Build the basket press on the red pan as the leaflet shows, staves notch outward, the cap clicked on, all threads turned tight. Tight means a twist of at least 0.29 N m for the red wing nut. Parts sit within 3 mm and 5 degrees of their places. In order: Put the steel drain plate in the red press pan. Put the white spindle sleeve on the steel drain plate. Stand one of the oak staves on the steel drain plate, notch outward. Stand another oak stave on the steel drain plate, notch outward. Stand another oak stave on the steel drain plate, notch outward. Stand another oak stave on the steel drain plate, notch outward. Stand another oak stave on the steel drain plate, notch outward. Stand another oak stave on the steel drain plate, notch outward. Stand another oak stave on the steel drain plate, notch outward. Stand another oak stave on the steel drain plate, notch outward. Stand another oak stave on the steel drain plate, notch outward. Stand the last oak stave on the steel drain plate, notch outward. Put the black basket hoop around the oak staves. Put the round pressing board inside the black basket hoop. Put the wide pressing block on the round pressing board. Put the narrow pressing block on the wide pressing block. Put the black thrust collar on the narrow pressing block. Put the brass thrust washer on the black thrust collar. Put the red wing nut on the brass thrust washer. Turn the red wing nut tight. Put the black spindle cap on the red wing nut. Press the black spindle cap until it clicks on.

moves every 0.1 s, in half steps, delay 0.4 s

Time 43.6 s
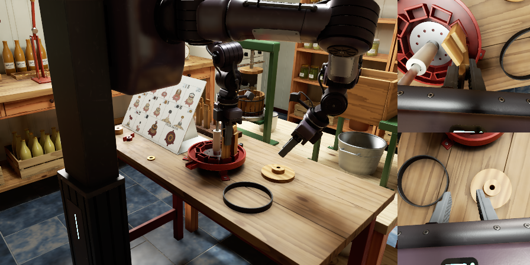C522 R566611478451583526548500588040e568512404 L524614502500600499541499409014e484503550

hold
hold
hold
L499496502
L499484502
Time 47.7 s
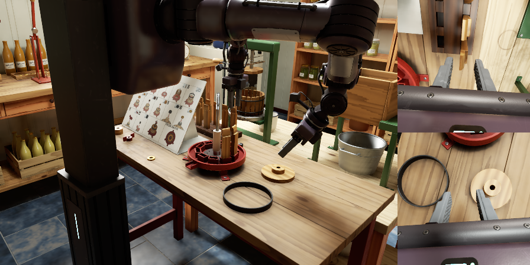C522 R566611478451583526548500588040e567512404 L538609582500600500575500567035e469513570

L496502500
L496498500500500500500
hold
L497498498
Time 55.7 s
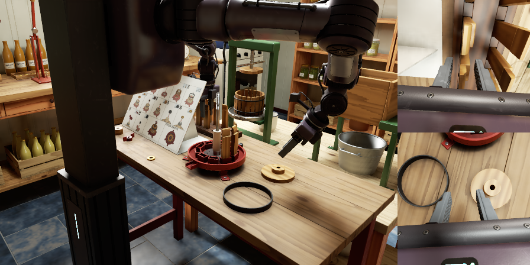C522 R566611478451583526548500588040e567512404 L510621591500600500574500567035e445513585

L498498499
hold
L497496501
L497494501
L498484499
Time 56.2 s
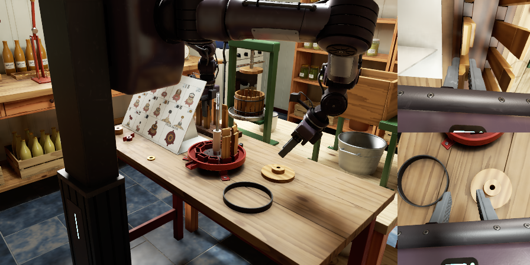C522 R566611478451583526548500588040e567512404 L510621592500600501574500567014e445513585

L497468498
L496440500500504500500
L497414498499510502500
L505392491499520502500
L513382482500532500500e503430490
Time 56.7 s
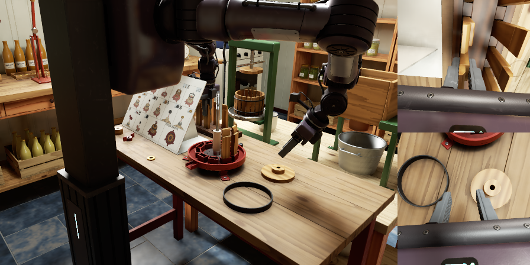C522 R566611478451583526548500588040e567512404 L510620592500600501574499567014e445513585

L522382466500548500500
L528390447499560502500e525426473
L527412421499570502500e531428467
L521436401500578500500e528440468
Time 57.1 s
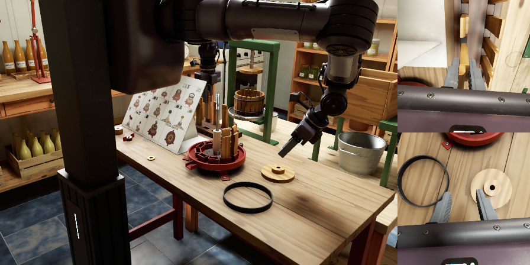C522 R566611478451583526548500588040e567512404 L511602591500600501579500561014e442503586

L506462386500582500500e522460474
L490482378498580499500e517474480
L475500377498576499500
L466510379498574499500
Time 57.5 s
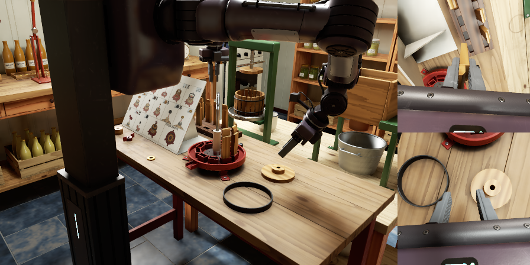C522 R566611478451583526548500588040e567512404 L517579579500600500598500521014e445486581

L460522382500570500500
L459530384500566500500
L457538387497564501500e546504473
L458546390497566501500
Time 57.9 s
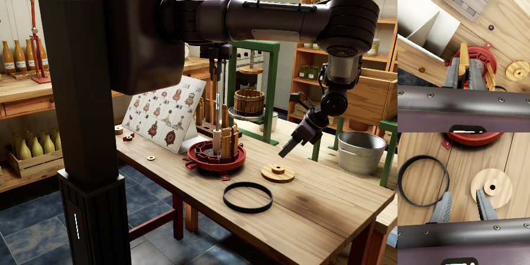C522 R566611478451583526548500588040e567512404 L516574553500600500592500461014e449479576

L465556394500566500500
L473564399500568500500
L496574415498568499500
L522578434498564499500e570550443
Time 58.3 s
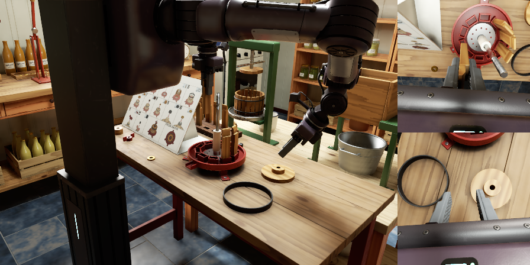C522 R566611478451583526548500588040e567512404 L507581527500600500559500420014e456479571

L541564461498550499500e552544454
L549544487498534499500
L538526502499520497500
L523512504501510498500
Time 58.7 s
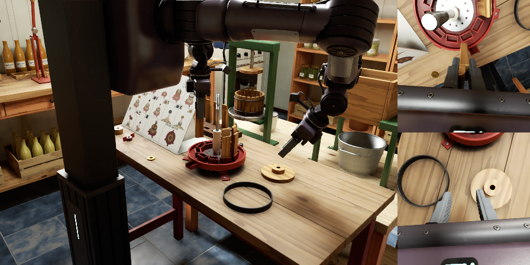C522 R566611478451583526548500588040e568512404 L503595505500600500511500401014e473485560

L510502503501504498500
hold
L497498501500500500500
hold
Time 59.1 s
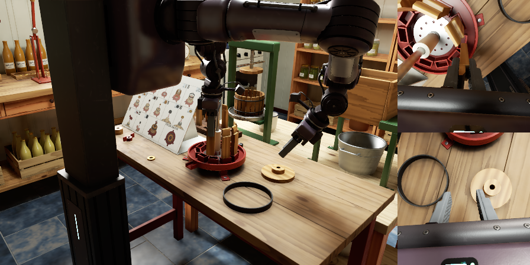C522 R566611478451583526548500588040e568512404 L512606500500600499482499402014e481492552

L497500501
L497506501
L497514501499500502500
L498520499
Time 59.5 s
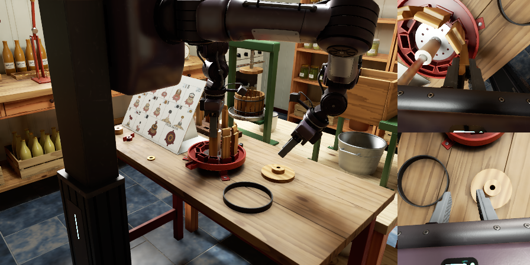C522 R566611478451583526548500588040e568512404 L514607501500600500480500402014e481492551

L498524499e505530503
L496526500e503536511
L496522500e501532510
L496512500
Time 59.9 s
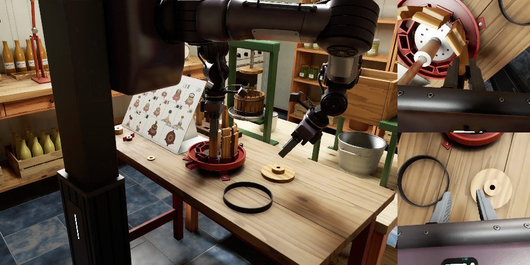C522 R566611478451583526548500588040e568512404 L514609501499600499480499402014e482494551

L496502500500500500500
hold
hold
L496498500500500500512
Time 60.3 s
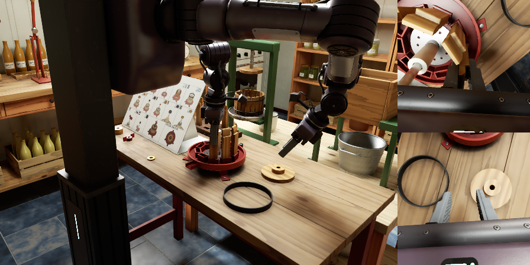C522 R566611478451583526548500588040e568512404 L514614501499600499480499402014e483500552

hold
hold
hold
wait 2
L497492501
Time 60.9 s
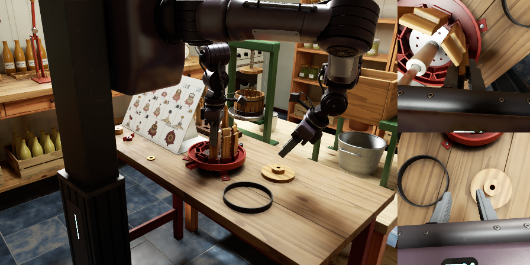C522 R566611478451583526548500588040e567512404 L514614501500600499480499402013e483501552

L498478499
L498458499
L497434501
L505418507500504500500
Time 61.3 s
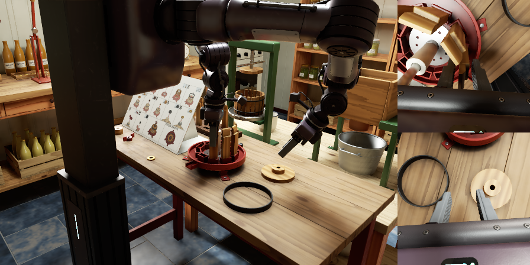C522 R566611478451583526548500588040e568512404 L514614501499600499480499402025e483501552

L517412515500510500500
L539428537500516500509
L564458577503522499500
L567490599500526500500
